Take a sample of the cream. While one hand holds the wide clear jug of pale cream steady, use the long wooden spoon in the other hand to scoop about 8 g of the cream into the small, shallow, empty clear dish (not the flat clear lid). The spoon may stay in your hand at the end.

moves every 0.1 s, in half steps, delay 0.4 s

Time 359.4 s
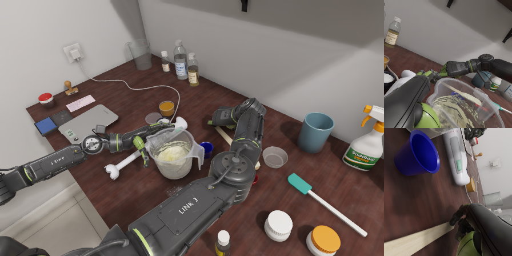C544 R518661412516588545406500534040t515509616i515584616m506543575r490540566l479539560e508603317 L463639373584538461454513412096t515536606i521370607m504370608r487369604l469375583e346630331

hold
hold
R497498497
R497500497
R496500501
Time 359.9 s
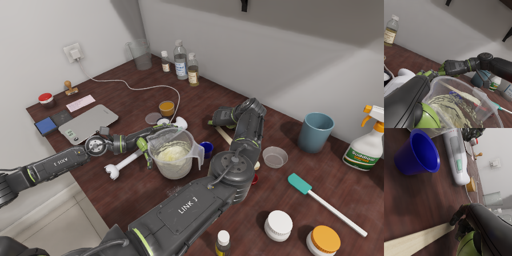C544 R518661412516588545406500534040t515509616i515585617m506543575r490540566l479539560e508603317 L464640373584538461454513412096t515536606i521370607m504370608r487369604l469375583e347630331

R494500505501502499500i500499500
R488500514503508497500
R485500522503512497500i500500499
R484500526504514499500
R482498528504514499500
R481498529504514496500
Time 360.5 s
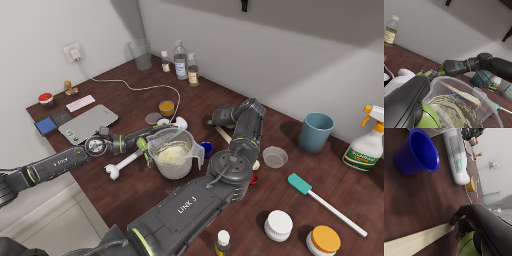C544 R518661413517587546406500535040t515509616i515584617m506543575r490540566l479539560e507603317 L464640373584538461454513412096t515536606i521370607m504370608r487369604l469375583e347630331

R481496529504514496500i500501501
R485494525504512499500
R487494521504510499500
R491488508
R496480498
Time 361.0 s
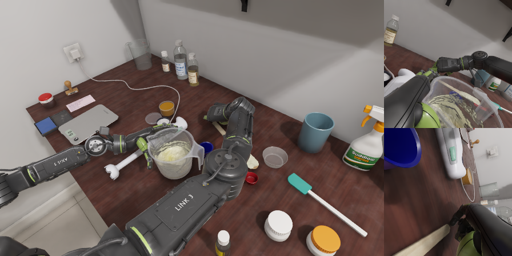C544 R514662421525585546412500547040t515509616i515584616m506543575r490540566l479539560e504604320 L464640373584538461454513412096t515536606i521370607m504370608r487369604l469375583e347630331

R505478482497498500500
R508482465494494503500
R514488451491490505500e531488477
R517492445490486507500
R513492455491488505500
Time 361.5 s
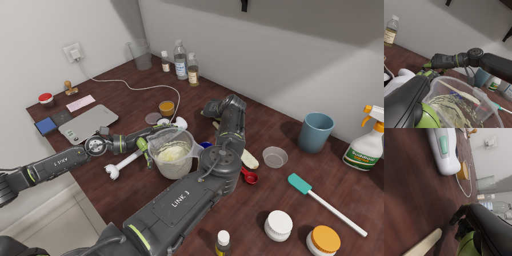C544 R512659425528584546415500552040t515509616i515585616m506543575r490540566l479539560e504603321 L464640373584538461454513412096t515536606i521370607m504370608r487369604l469375583e347630331

R508496468494492503500 L497498497
R503496483
hold
R497498497499500501500
hold
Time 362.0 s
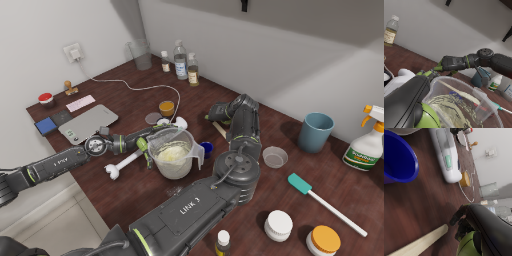C544 R516657413520589542410500544040t515509616i515585616m506543575r490540566l479539560e511601314 L464640373584538461454513412096t515536606i521370607m504370608r487369604l469375583e347630331

hold
R505496479497498500500
R511498462493496501500
R517500451491494503500
R516500450493494504500
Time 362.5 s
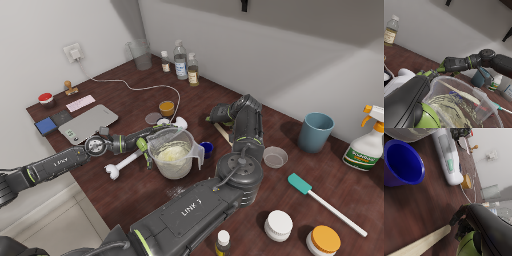C544 R517658412519589541410499543040t515509616i515585616m506543575r490540566l479539560e511601314 L464640373584538461454513412096t515536606i521370607m504370608r487369604l469375583e347630331

R516502452493494504500
R511504462494496503500
R505510479496498501500
R502516490
R497514497
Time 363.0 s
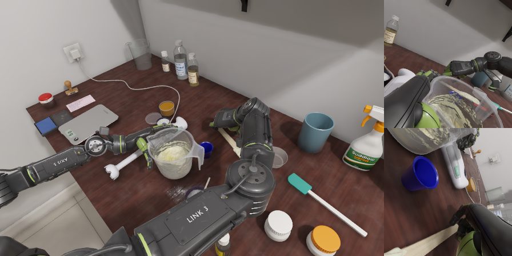C544 R520658401515592536408500539040t515509616i515585616m506543575r490540566l479539560e517600306 L464640372584538461454513412096t515536606i521370607m504370608r487369604l469375583e347630331

R499508499
R499504499
hold
hold
R499500499500502500500 Lt500496504i500506505m500505504r500505504l501504505
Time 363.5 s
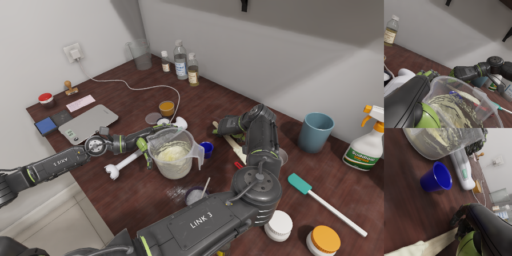C544 R522662398514593534407500538040t515509616i515585616m506543575r490540566l479539560e518602305 L464640373584538461454513412096t515536606i521370607m504370608r487369604l469375583e347630331

R497498497500506500500 Lt500495505
R497496497500516500500e512492486 Li500506505m500505505r500505504l501505505
R497496500500524503500 Lt500499501i500504503m500504504r500504504l501504504
R500494506500532503500t501500500 Lt500500499i500501500m500499499r500506505l501504504
R505496512499536501500 Lt500497501i500502501m500499499
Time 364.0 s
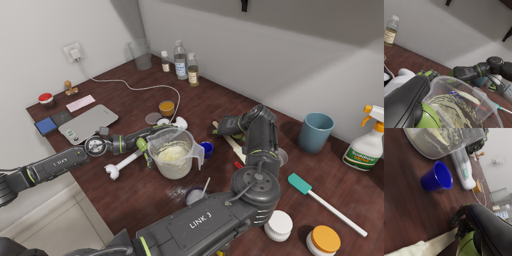C544 R522662397514593534408500538040t515509615i515585616m506543575r490540566l479539560e518602305 L464640372584538461454513412096t515536607i521371608m504371609r487370605l470376584e347630331

R512496522497536503500 Li500502501m500499498
R517496530496536504500 Lt500496503i500504502m500501500r500502501l500501501
R520496533496536504500
R520496530497536503500e481492532 Lm500501501
R520496528497536503500e479490530 Li500503502
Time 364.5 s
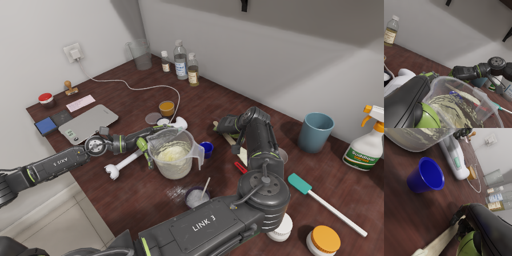C544 R523662400522594528422500562040t515509615i515585616m506543575r490540566l479539560e520599302 L464640373584538461454513412096t515532610i521376612m504375612r487379613l471383592e347630331

R520496525497536506500 Li500503502l500501501
R522496521497536506500 Lr500500501
R522496518498536504500 Li500504503
R521496516498536504500 Lm500501500r500501501
R519496515498538504500 Lm500501501
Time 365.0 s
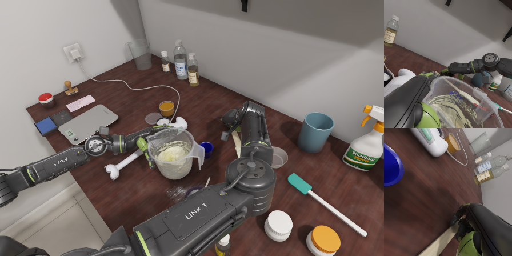C544 R530662408525595516448500585040t515509615i515585616m506543575r490540566l479539560e514598311 L464640373584538461454513412096t515530612i521377613m504376613r488381614l471383593e347630331

R518498511498536504500 Ll500501501
R515498508500534506500i500499500 Lm500501501
R510496505500526506500 Lt499498501
R507498502500518503500
R501498499500510500500 Li501503501
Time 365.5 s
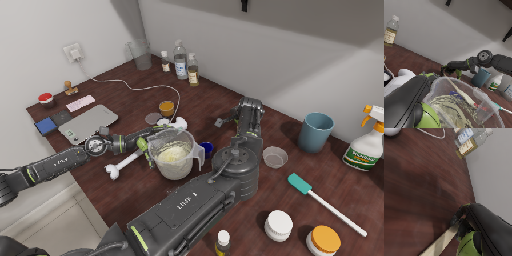C544 R536662412524597505480500598040t515509615i515585616m506543575r490540566l479539560e509597317 L464640373584538461454513412096t515530612i521378614m504377614r488381615l471384594e347630331

hold
Lt500499501
hold
R497496494 Li500503502
R499496482500510500500
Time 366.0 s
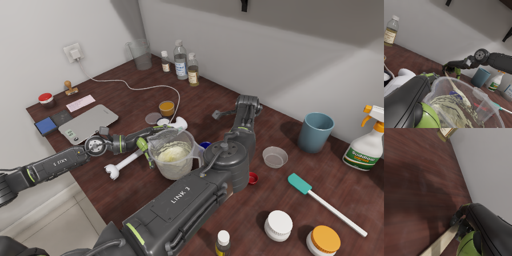C544 R538662413521598500499500600040t515509615i515584617m506543575r490540566l479539560e507597320 L464640373584538461454513412096t515530612i521379614m504378614r488381615l471385595e347630331

R501496466500520503500 Lr500501501
R502496452501528504500e542466460 Lt501499501
R505498446500532506500 Li499503501
R506498448500536506500 Lm500501501r500501500l500501501
R510498452501538507500 Lt500497502m500502501
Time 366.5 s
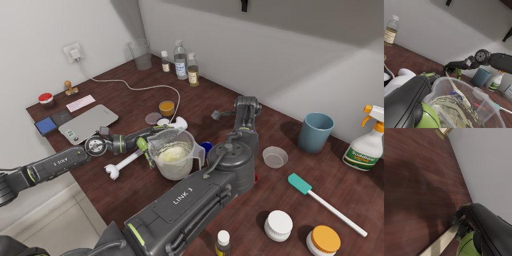C544 R539662410521598499506500600040t515509615i515584617m506543575r490540566l479539560e511594315 L464640373584538461454513412096t515529613i521380615m504378614r488382615l471385595e347630331

R514498457501536507500 Lt499496502i500502502r500502501l500502501
R518498461503536506500 Lm500502501l500502501
R518498467501538504500 Lt500498501m500501502r500502502l500502501
R518498472501538504500 Lm500502502r500502502l500501501
R512498483503536506500 Lt501500500i500503502r500502502l500502502
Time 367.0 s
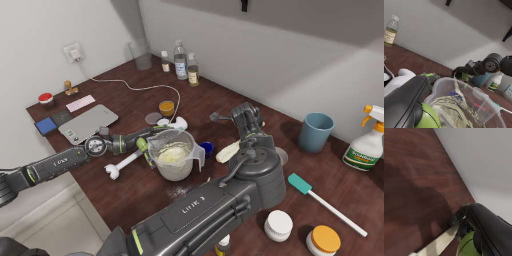C544 R541662397515599494538500593039t515509615i515584616m506543575r490540566l479539560e519588305 L464640373584538461454513412096t516526615i520382615m504379615r488383616l471387596e347630331

R506498495503536506500 Lt500501500r500502501
R498498507503536503500e481498532 Lt500501499
R495498515503536503500i500501500
R495498521504536504500
R495498524503536503500 Li500501500
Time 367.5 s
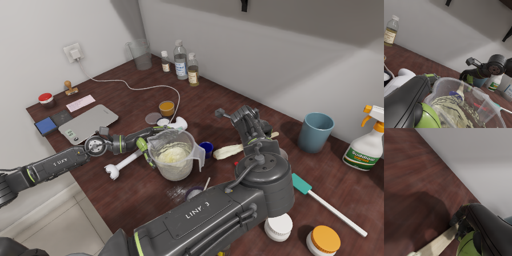C544 R545662391508599493567500574039t515509615i515584616m506543575r490540566l479539560e520588304 L464640373584538461454513412096t516525615i520381617m504381617r488386618l471390598e347630331

R495498524501536501500
R495498524501536501500
R496500523501536501500
R495500521500534500500
R495498515499522499500 Li501501501
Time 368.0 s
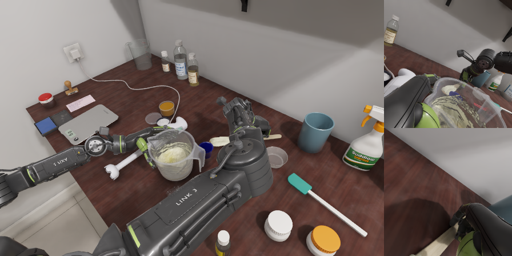C544 R545662397503600495588500547040t515509615i515584616m506543575r490540566l479539560e512589315 L464640373584537461454513412096t516526615i520382617m504381617r488387618l471390598e347630331

R495494510499504499500i500501501
R499488501500486500500
R500482497501472499500t500501500i500499500
R502480496500464497500t500501499i500499499
R502484496499462499500t500503495i500497495e532482470
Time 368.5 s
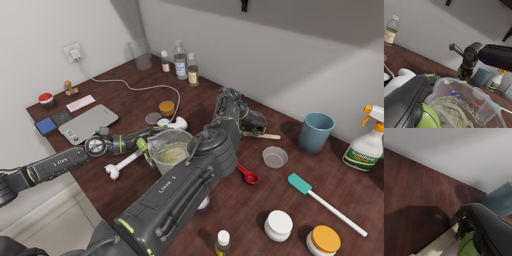C544 R544661403502600494597500525040t515509615i515585616m506543575r490540566l479539560e499594326 L464640373584537461454513412096t516526615i521382617m504381617r488387618l471390598e347630331

R506488495500464500500t500503500i500497500m500500499r500500499l500500499e529486473
R512490492500464500500t500502498i500497495
R516492493501464499500t500501500i500499500
R516492493501464499500t500503499i500497499m500500498r500500498l501500499
R514494492500462500500t501503494i501497495m500500501r500500501l501500501 Lt500501500
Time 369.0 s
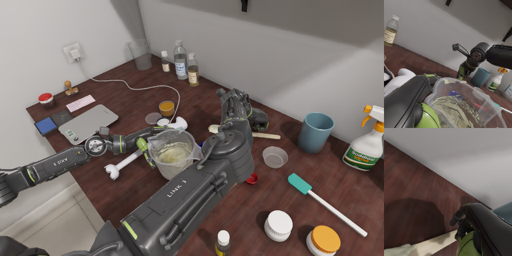C544 R545658403504600494584500554036t515512613i515582614m506543575r490540566l479539560e509589318 L464640373584538461454513412096t516526615i521382617m504381617r488387618l471390598e347630331

R514494492500462500500t501503494m500500501r500500501
R516494493500464497500t501502495i501498496l500500501
R516494493500464497500t501504498i501496499
R514494492500464500500t501505499
R514494492500464500500t500503500m500500499r500500499l500500499
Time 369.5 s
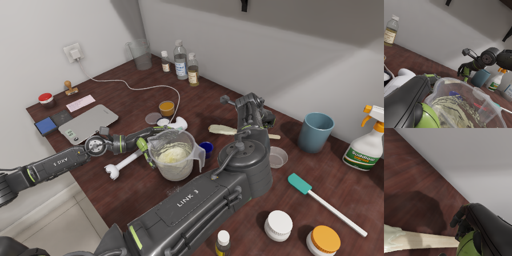C544 R550657401506600496560500580029t516516608i516577608m506543574r490540566l479539560e515589311 L464640373584538461454513412096t516526615i521382617m504381617r488387618l471390598e347630331

R512494495501472499500t500503500i500498500m501500500r500501500l501500500
R506494495501480499500t499500500m500500499r500500499l500500499
R502496496t501502500m500500501r500500501l500500501
Rt500499500i500498500m499500500r500499500l500500499
R497496497t501501500i500499500l500500501
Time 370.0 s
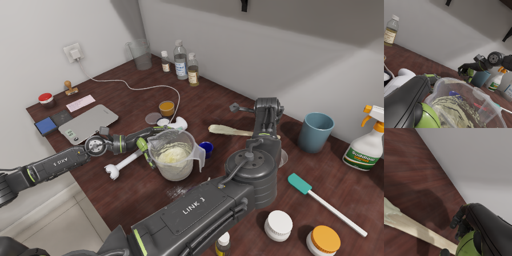C544 R555657400508600498533500595023t516521606i517573607m506543574r490540566l479539559e517593309 L464640373584538461454513412096t516527615i521382617m504381617r488387618l471390598e347630331

Rt500502500i500498500m500500499r500500499l500500499
R496498496t500501500i500501500m501500500r500501500l500500501
R490506495500498500500
R486514494r500500501
R487518495500498500500
R490520495
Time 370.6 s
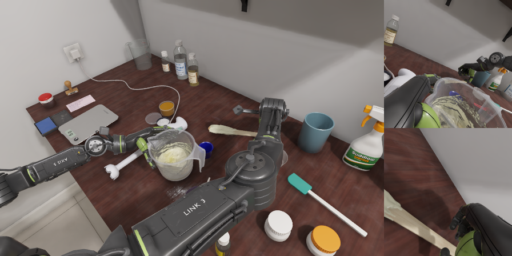C544 R555657400508600498528500596020t517523606i517570607m506543574r490540566l478539559e517593309 L464640373584538461454513412096t516527615i521382617m504381617r488387618l471390598e347630331

R492516497500498500500
R494512497
R497508497
R499504499
hold
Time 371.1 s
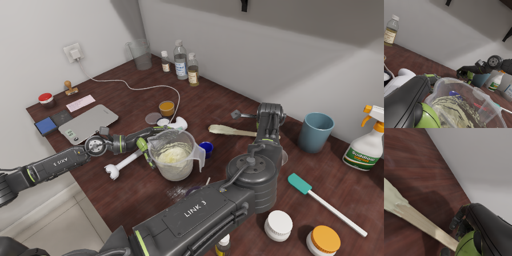C544 R553662399508600498527500596020t517522606i517572607m507543574r490540566l478539560e517596308 L464640373584538461454513412096t516527615i521382617m504381617r488387618l471390598e347630331

hold
hold
R497500497
R497504497
Ri500500501
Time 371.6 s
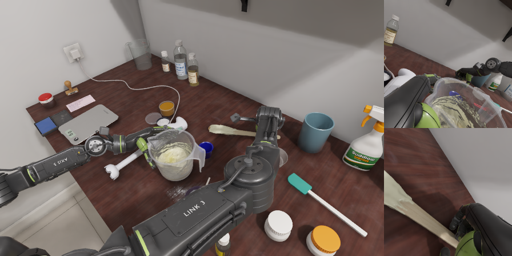C544 R553664399508600498526500597020t517522606i517572607m507543574r490540566l478539560e516597309 L464640373584538461454513412096t516527615i521382617m504381617r488387618l471390598e347630331

hold
Lt499501499i500497498m500497498r500490493l500492493
Li500497497
Li500497497l500493494
R496500496 Lr500498498
R496498496i499500502
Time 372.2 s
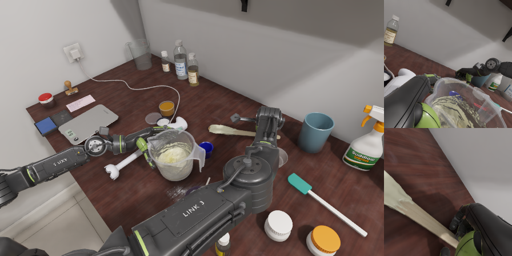C544 R553664400508600498526499596020t517522606i517571607m507543574r490540566l478539560e516597309 L464640373584538461454513412096t515527615i521381617m504381617r488385617l471388597e347630331

hold
R496498496
hold
hold
Rt501505500i501494500
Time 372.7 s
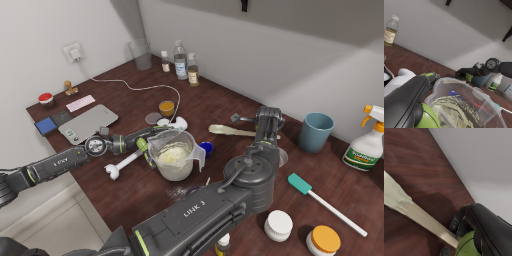C544 R553664400508600498526499596020t517522606i517571608m507543574r490540566l478539560e516597309 L464640373584538461454513412096t515527614i521378614m504378615r488378611l471382591e347630331

hold
Ri501494499
Rt500502500i500495500
Ri500495500
Rt500502500i500495500
Rt500503500i500495500
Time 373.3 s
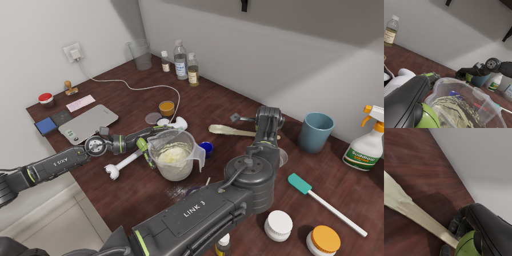C544 R553664399508600498526500597013t517527606i517566608m507543574r490540566l478539560e516597309 L464640373584538461454513412096t515527614i521378614m504378615r488378611l471382591e347630331

Rt500500499i500499500
Rt500502499i500498499m500500499r500500498l501500498
Rt500503498i500497498m500500497r500500497l501500497
Rt501504499i501496499r500500497
Rm500500497r500500497l501500497
Rt500503499m500500497r500500497
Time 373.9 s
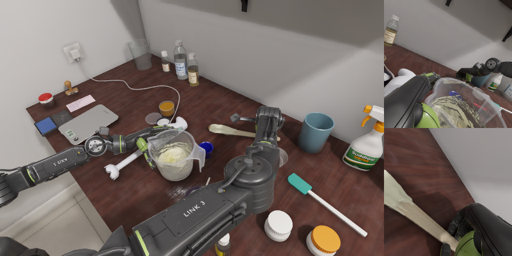C544 R553664399508600498526500597009t517528606i518561608m507543574r490540566l478539560e516597309 L464640373584538461454513412096t515527614i521378614m504378615r488378611l471382591e347630331

Rm500500497r500500497l500500498
Rm500500497r500500497l500500498
R499498499
R499494499m500500497r500501498l500501498
R497488497e501492504
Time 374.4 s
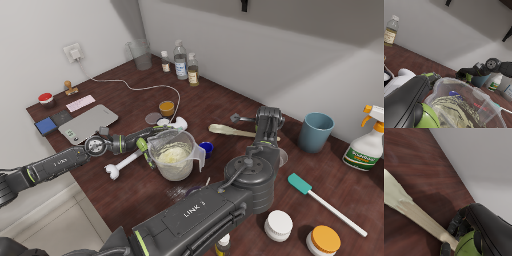C544 R553664399508600498526500597008t518530607i518562608m507544569r490540562l479539556e516597309 L464640373584538461454513412096t515527614i521378614m504378615r488378611l471382591e347630331

R497480497e501482499
R496470498m500501499r499501499l500501499e503484497
R493464496
R490458493
R486446494
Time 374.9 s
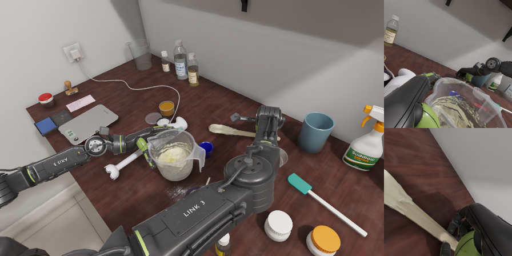C544 R553663399508600498526500597008t518530607i518562608m507544565r490541559l479540553e517595309 L464640373584538461454513412096t515527614i521378614m504378615r488378611l471382591e347630331

R482438492
R475430491500500503500
R471422492500500506500
R466418493501500507500
R468418492501500507500
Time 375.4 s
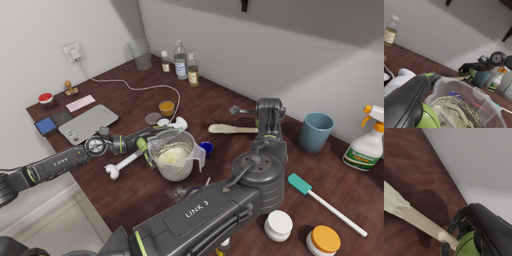C544 R551652399508600498526500596008t518530607i518562608m507545565r490541558l478541552e520589304 L464640373584538461454513412096t515527614i521378614m504378615r488378611l471382591e347630331

R468420492503500506500
R471430492501498504500e502472493
R478446494501498504500e500478497
R485462495500500503500
R492482497
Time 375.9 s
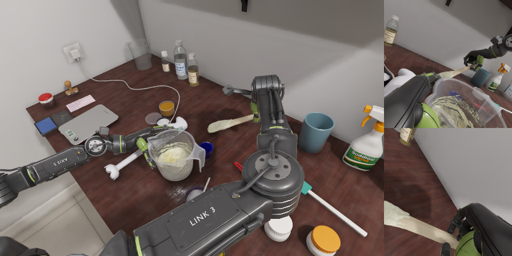C544 R543632397503600499527500596008t517530607i518561608m507545565r490541558l478541552e523582299 L464640373584538461454513412096t515527614i521378614m504378615r488378611l471382591e347630331

hold
hold
hold
R488468492499496496500t501503497i501495497r500501500
R475436488498494489500t501506496i501492496r500501499
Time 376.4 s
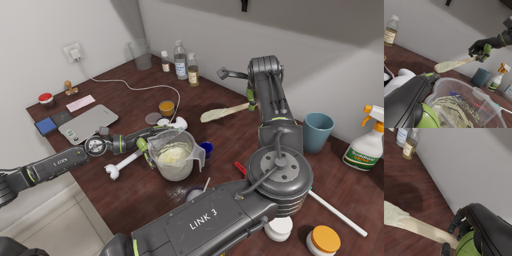C544 R539622397501600500526500596008t517530607i518561608m507545565r490541558l478541552e523578298 L464640373584538461454513412096t515527614i521378614m504378615r488378611l471382591e347630331

R465410483496492481500m500500499l500501499
R461402479496488479500
R457398474495488477500r500501499
R452406469494490476500e492460497
R441422454494490476500
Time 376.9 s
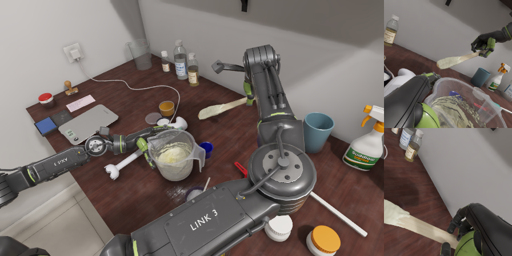C544 R535611395508600498522500597008t518530607i518561608m507545564r490542557l478541552e523574297 L464640373584538461454513412096t515527614i521378614m504378615r488378611l471382591e347630331

R435442443494490476500
R442464444495494480500
R452482452496496484500
R459490456498496486500
R455490455498496486500
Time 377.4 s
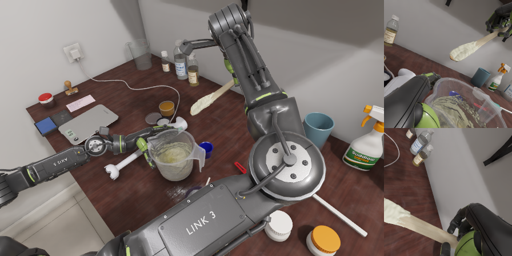C544 R521588385531595496512501599008t518530607i518561608m507545564r490543556l478542551e522566294 L464640373584537461454513412096t515527614i521378614m504378615r488378611l471382591e347630331

R444486443496496484500
R437482436496496481500
R448486447498496483500e497484494
R464490465498496489500
R482494481
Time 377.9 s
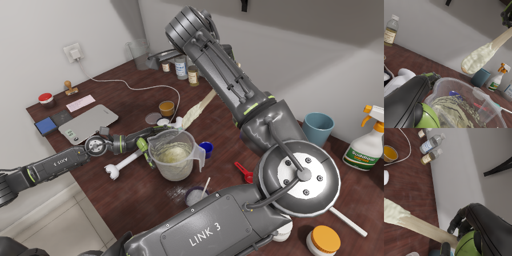C544 R509584372545589495508501600008t518530607i518561608m507545564r490543556l478542551e524565290 L464640373584538461454513412096t515527614i521378614m504378615r488378611l471382591e347630331

hold
hold
hold
R483516499498500489500 L500496497t501498502i500503503m500503503r500503502l500503502
R470536500498500477500 L502496496t501497502i500501500m500501500
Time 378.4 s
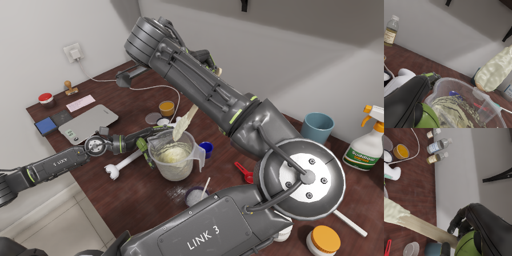C544 R501582364553585495506502600008t518530607i518561608m507545564r490543556l478542551e523563289 L464640373584538461454513412096t515527614i521378614m504378615r488378611l471382591e347630331

R463552502497500470500 L503498497t500498501i500503502m500502501r500502502
R463560502495498469500 L504498496t500497501i500501500r500504504l500503503
R469564499497498473500 Lt500495502i500502501
R476564498498500480500e483504532 Li500502501
R486558497499500487500e488506522 Li500503501m500501500r500502501
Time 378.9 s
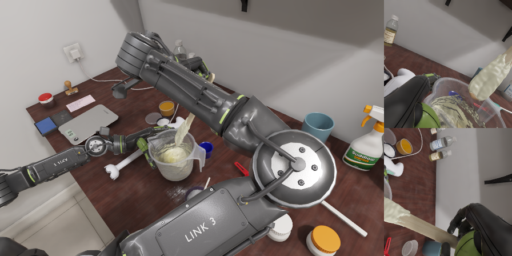C544 R497589365564576494506503600008t518530607i518561608m507545564r490543556l478542551e521562294 L465640372584538461454513412096t515526615i521380615m504380616r488380613l471385593e348629331

R490550498 Li500504502l500501501
R494540500 Lt500497502m500501501
R499532499 Lr500501500
R500524497500500503500 Lm500501501l500501501
R500518497501500507500 Li500505503r500501501
